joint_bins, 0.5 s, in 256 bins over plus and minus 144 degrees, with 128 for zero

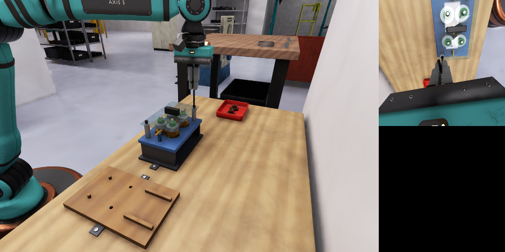R joints -22 15 76 0 89 -72, 758 285 209, 0 0 -100, -100 -7 0, 4. Camera 952 -309 412, -29 82 -49, 94 33 0

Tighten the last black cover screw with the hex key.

128 128 128 128 128 147 1
